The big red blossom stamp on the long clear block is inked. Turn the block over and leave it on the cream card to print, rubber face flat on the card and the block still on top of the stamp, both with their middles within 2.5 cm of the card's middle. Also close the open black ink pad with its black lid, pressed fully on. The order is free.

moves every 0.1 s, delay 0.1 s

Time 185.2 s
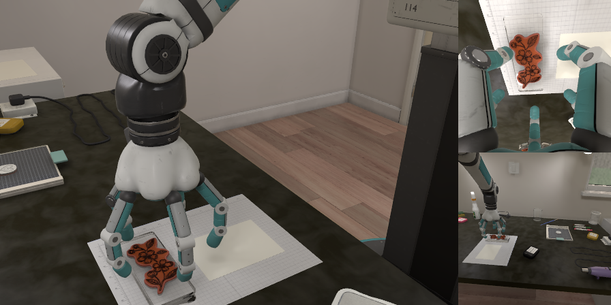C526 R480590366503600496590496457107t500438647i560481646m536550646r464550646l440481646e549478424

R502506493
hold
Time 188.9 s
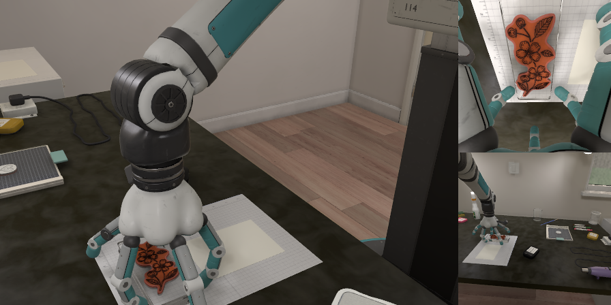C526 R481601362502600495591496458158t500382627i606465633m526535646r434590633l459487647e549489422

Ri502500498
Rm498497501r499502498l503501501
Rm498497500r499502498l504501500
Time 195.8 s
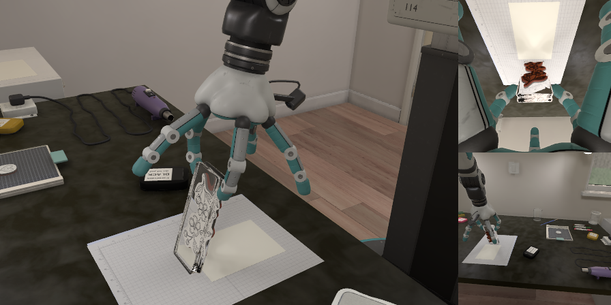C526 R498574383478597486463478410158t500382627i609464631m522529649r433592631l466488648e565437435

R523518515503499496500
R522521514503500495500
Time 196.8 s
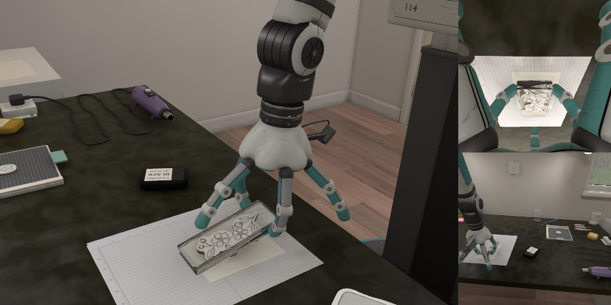C526 R515596393491599493462490408158t500382627i609464631m522529649r433592631l466488648e560446431

R502508502
R501507502
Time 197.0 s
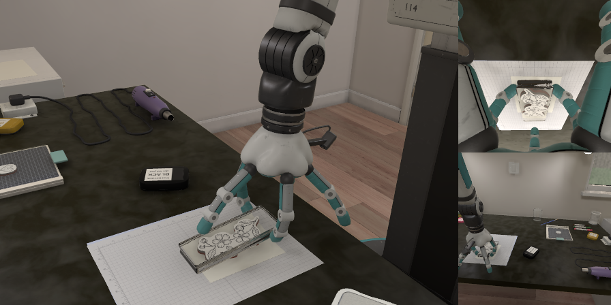C526 R516598394491599493462490408158t500382627i609464631m522529649r433592631l466488648e560447430

hold
R500500501
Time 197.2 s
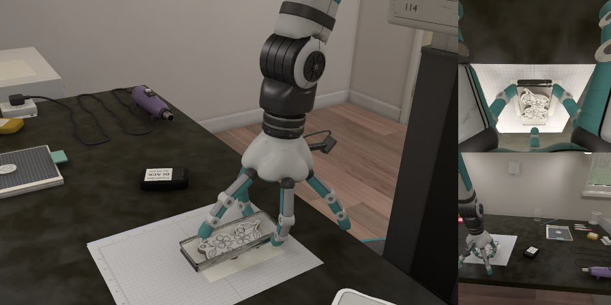C526 R516600394491599493462490408158t500382627i609464631m522529649r433592631l466488648e559448429

hold
hold
Rm503504500l495498500
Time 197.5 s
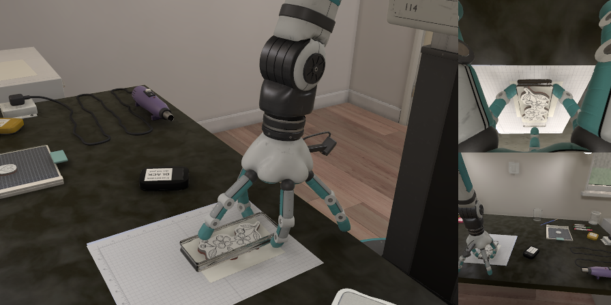C526 R516601394491599493462490408158t500382627i609464631m522529649r433592631l466488648e559449429

hold
hold
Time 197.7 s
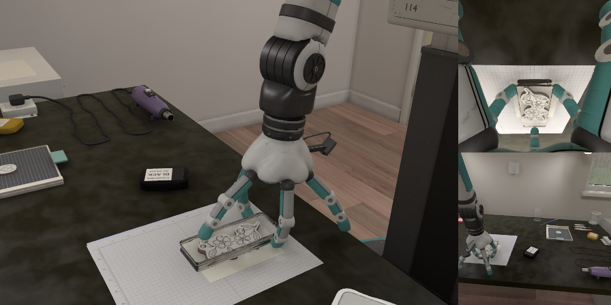C526 R516601394491599493462490408158t500382627i609464631m523530649r433592631l464487648e559449429

Rm502504499l495499499
Rm502503499
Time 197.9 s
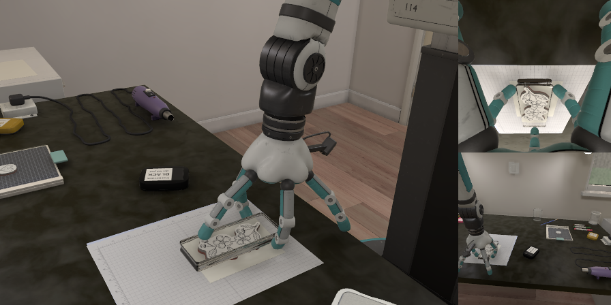C526 R516600394491599493462490408158t500382627i609464631m525533649r433592631l461486648e559449429

Rm502503499l496500499
Rm502503498l495499499
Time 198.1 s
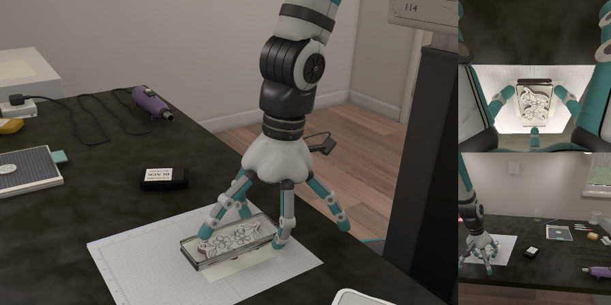C526 R516600394491599493462490408158t500382627i609464631m526535648r433592631l459486647e559449429

Rm502503498l495499499
Rm502503499
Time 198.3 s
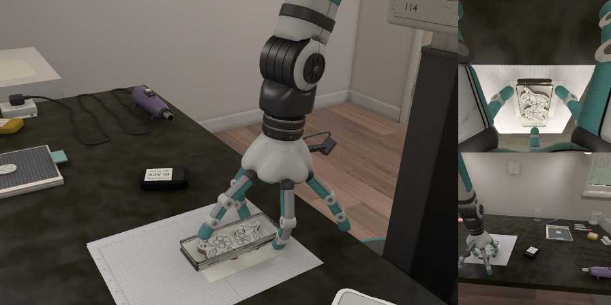C526 R516600394491599493462490408158t500382627i609464631m527536647r433592631l456485647e559449429

Rm502503500
Rl499500500
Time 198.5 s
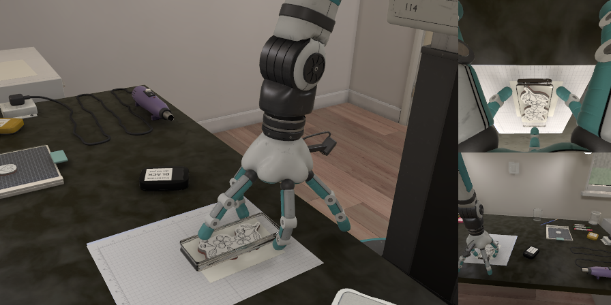C526 R516600394491599493462490408158t500382627i609464631m528538647r433592631l454485646e559449429

hold
R500498501t500514511i472510515m519527500r518475515l469490500
R500491501t500534520i471510516m521529500r517476515l466489500
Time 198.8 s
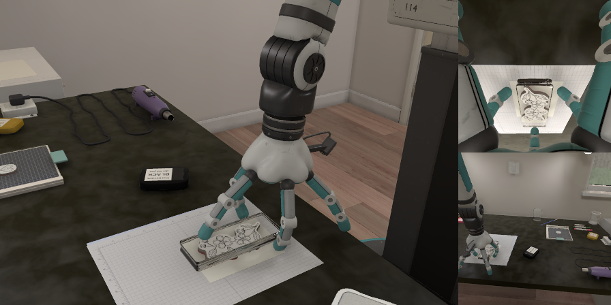C526 R516600394491599493462490408158t500382627i609464631m529540647r433592632l453485647e559449429

R500482501t500527517i479507513m519526499r512483512l469490499
R500471501t500514509i495502505m511515498r502496504l483494498
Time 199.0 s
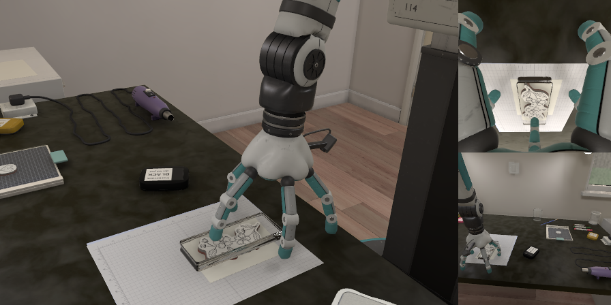C526 R516598394491599493462490408158t500403642i587472644m545562648r447573644l427476648e559448430

R500463501
R501459501
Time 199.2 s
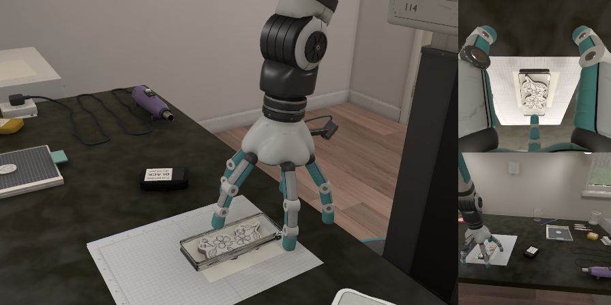C526 R516592394491599493462490408158t500410646i586472646m552571647r447572646l416473647e562443431

R500461501501500499500
R500469501
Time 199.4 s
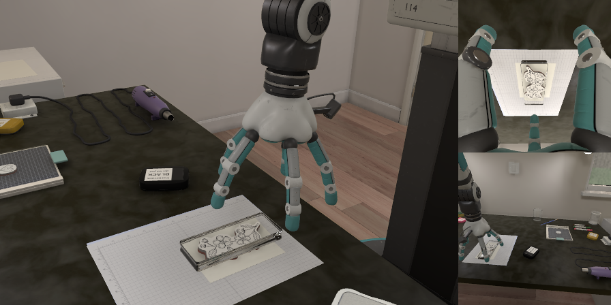C526 R516583394491599493462490408158t500410646i586472647m553573647r447573646l415472646e565438434

R500479501
R500489501
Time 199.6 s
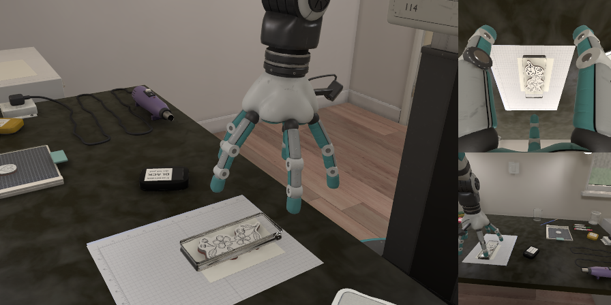C526 R516577394491599494462491408158t500410647i586472647m553573647r447573646l415472646e568434437

hold
hold
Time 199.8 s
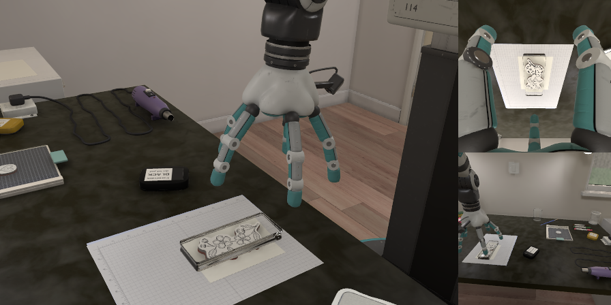C526 R516575394492599494462491408158t500410647i586472647m553573647r447572646l415472646e569432437

hold
hold
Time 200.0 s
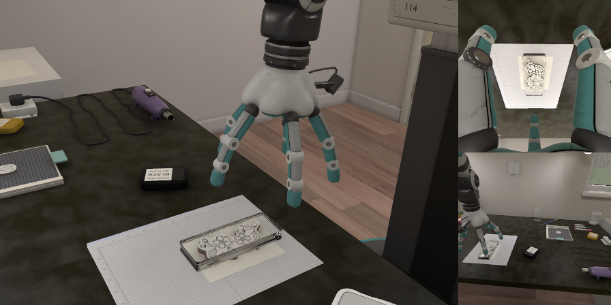C526 R516575394492599494462491408158t500410647i586472647m553573647r447572646l415472646e569432438

hold
hold
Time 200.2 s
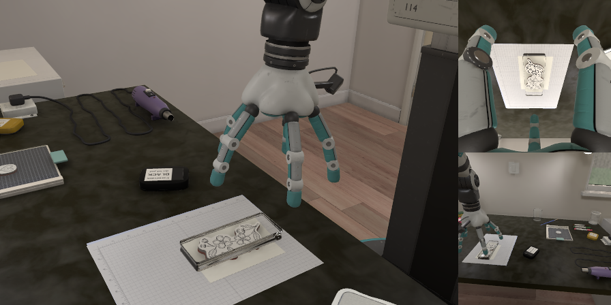C526 R516575394492599494462491408158t500410647i586472647m553573647r447572646l415472646e569432437

hold
hold
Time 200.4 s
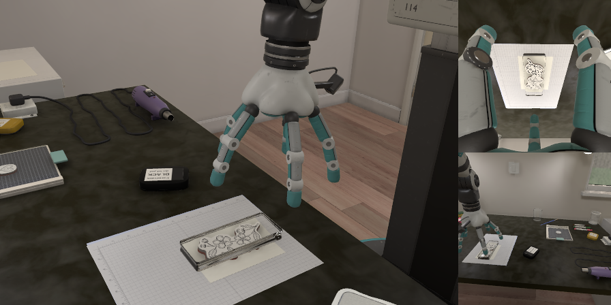C526 R516575394492599494462491408158t500410647i586472647m553573647r447572646l415472646e569432437

hold
hold
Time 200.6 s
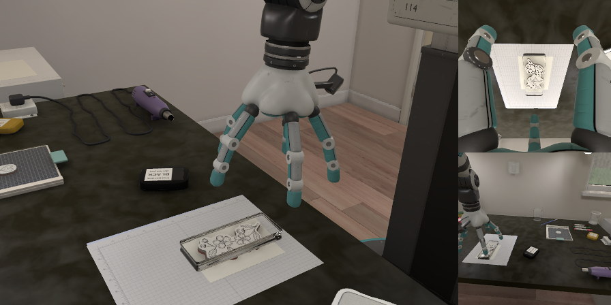C526 R516575394492599494462491408158t500410647i586472647m553573647r447572646l415472646e569432437

done
